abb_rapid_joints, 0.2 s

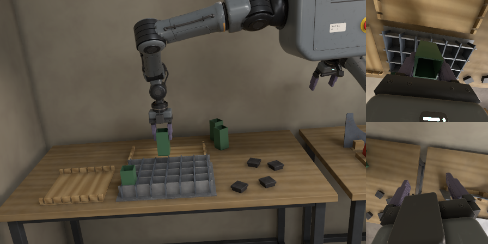R joints -14 -7 3 132 -23 -93 8, 407 -210 290, 43 4 -90, 15 -99 2, 94. L joints 51 79 -86 89 -55 -6 -95, 347 549 164, 1 0 -100, -21 -98 0, 55. Torso joints 689. Base. Camera -1074 648 742, 93 -13 -34, -16 -98 -8
T_ROB_R: MoveAbsJ [-14.0,-7.4,3.4,132.3,-23.4,-92.7,7.9], vmax, fine, tool0;
T_ROB_R: g_MoveTo 94.0;
T_ROB_L: MoveAbsJ [51.2,79.4,-86.4,89.0,-54.6,-6.2,-94.9], vmax, fine, tool0;
T_ROB_L: g_MoveTo 55.1;
Set_torso [688.8];
Set_base [0.0,0.0,0.0];

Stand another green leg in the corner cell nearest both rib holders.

T_ROB_R: MoveAbsJ [-14.1,-7.0,3.3,132.0,-23.5,-92.3,8.3], vmax, fine, tool0;
T_ROB_L: MoveAbsJ [53.9,78.6,-88.8,78.9,-54.7,-0.4,-101.5], vmax, fine, tool0;
T_ROB_L: g_MoveTo 45.1;
Set_torso [691.1];
Set_base [0.0,0.1,0.0];
